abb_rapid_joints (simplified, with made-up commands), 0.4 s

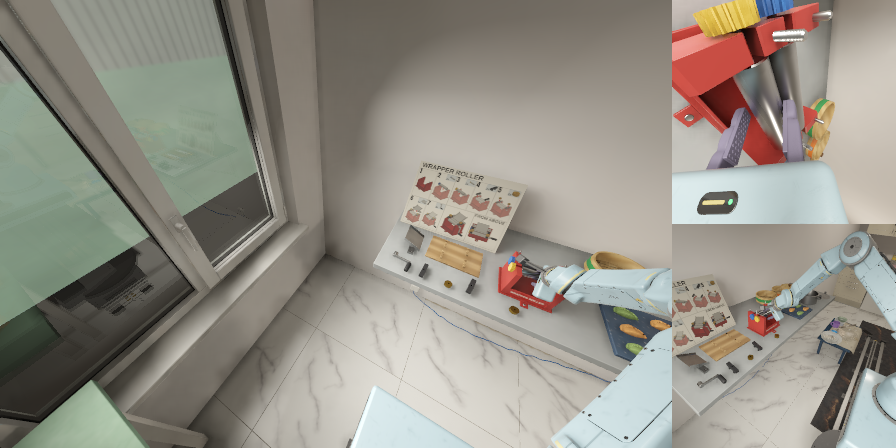R joints 30 55 22 92 4 -14 68, 748 -155 116, 76 -1 -65, 65 1 76, 40. Torso joints 575. Base. Camera 12 226 749, 64 37 -67, 50 -87 0
MoveAbsJ [29.9,54.7,22.1,92.4,3.5,-13.7,68.3], v10, fine, tool0;
g_MoveTo 40.0;
Set_torso [575.1];
Set_base [0.0,0.0,0.0];

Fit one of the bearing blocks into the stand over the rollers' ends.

MoveAbsJ [30.9,52.2,22.7,96.0,4.5,-14.7,69.1], v50, fine, tool0;
Set_base [0.0,-0.1,0.0];
